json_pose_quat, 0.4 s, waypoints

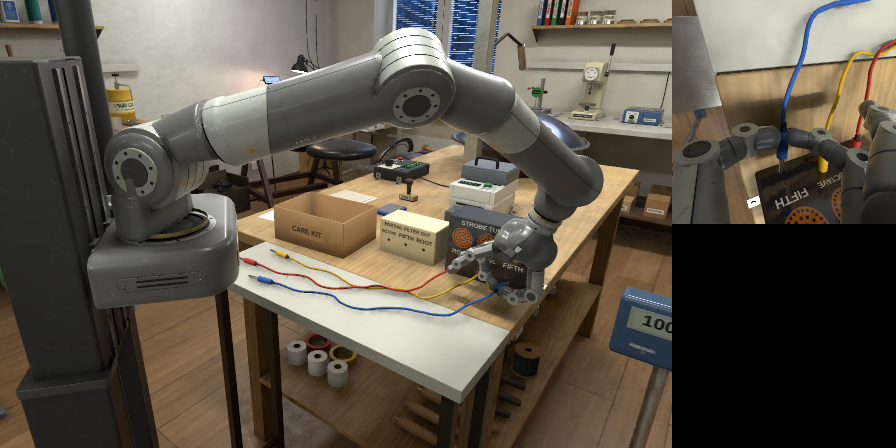R 688 33 39, -21 30 -93, -49 79 36, 5, tips 0 -16 157, 30 95 176, 0 12 159, -30 108 170. Base. Camera 172 -726 522, 20 91 -36, 98 -22 0
{"arm": {"position": [0.688, 0.033, 0.039], "rotation": [0.061, 0.270, -0.945, -0.176], "gripper": 0.005, "thumb": [0.000, -0.016, 0.157], "index": [0.030, 0.095, 0.176], "middle": [0.000, 0.012, 0.159], "ring": [-0.030, 0.108, 0.170]}, "base": [0.000, 0.000, 0.000]}

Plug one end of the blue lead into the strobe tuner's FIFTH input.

{"arm": {"position": [0.695, 0.038, 0.038], "rotation": [0.060, 0.316, -0.929, -0.182], "gripper": 0.000, "thumb": [0.000, 0.000, 0.147], "middle": [0.000, -0.013, 0.142]}}
